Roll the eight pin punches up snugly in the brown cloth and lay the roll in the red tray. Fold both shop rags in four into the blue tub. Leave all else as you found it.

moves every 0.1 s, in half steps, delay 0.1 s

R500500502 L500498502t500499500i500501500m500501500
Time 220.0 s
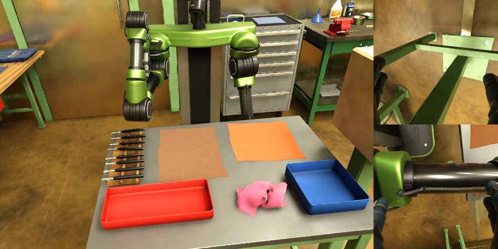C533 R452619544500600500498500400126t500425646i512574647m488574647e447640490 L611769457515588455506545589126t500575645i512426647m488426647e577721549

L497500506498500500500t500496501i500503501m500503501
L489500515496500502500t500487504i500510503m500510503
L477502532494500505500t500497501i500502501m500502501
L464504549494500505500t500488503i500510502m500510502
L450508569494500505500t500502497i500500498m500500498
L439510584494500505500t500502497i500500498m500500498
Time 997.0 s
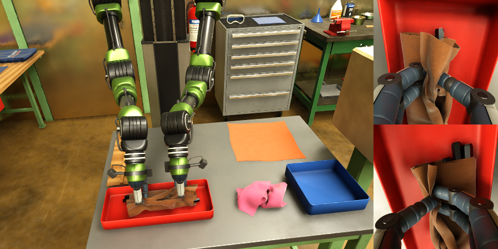C533 R461670396500600500494500600000t500495643i512506645m488506645e435605497 L491671402500600500506500400000t500504643i512494645m488494645e510616504

hold
L500498502
hold
hold
hold
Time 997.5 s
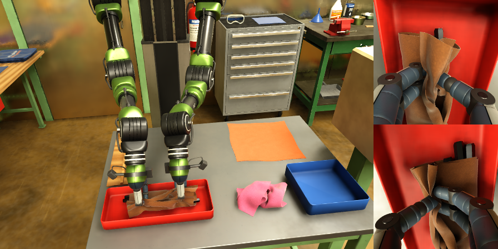C533 R461671396500600500494500600000t500495643i512506645m488506645e435604497 L491671402500600500506500400000t500504643i512494645m488494645e510616504

hold
R498498504
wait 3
R498496504
R496496502 L502498502
R492496503 L504498504
R490498501 L506498503
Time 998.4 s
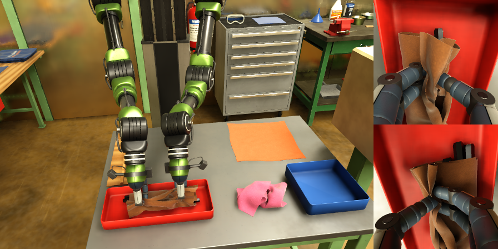C533 R460671396500600500494500600000t500495643i512506645m488506645e435604497 L491671402500600500506500400000t500504643i512494645m488494645e510616504

R490498503 L506498503
R492498503 L506500503i500522488
Rt500519489i500483492m500485493 Lt500481489i500516492m500517492
Rt500504498i500496498m500497498 Lt500497498i500503498m500503498
Rt500493502i500506501m500505501 Lt500508502i500495501m500494501
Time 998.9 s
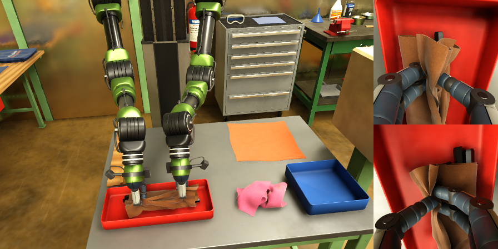C533 R459671396500600500494500600000t500495643i512506645m488506645e434605497 L493671402500600500506500400000t500504643i512494645m488494645e511616504

Rt500491503i500507501m500507502 L500498502t500510503i500493501m500493501
Rt500491503i500507501m500507502 Lt500510503i500493502m500493501
Rt500494501i500506501m500506501 Li500494501m500494501
Ri500503500m500503500 Lt500503500i500497500m500497500
Rt500497500i500503500m500503500 Lt500503500i500497500m500497500
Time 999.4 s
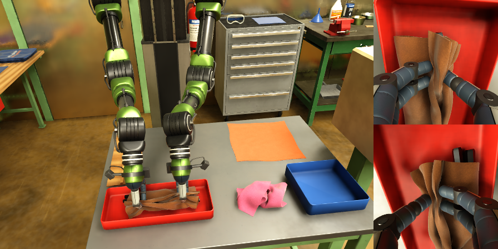C533 R459671396500600500494500600011t500485646i512514646m488514647e434605497 L493671402500600500506500400012t500515646i512486647m488486647e511616504

hold
Rm500502500 Lm500498500
Ri500501500 Li500499500
Rt500498500i500503500m500503500 Lt500502500i500497500m500497500
hold
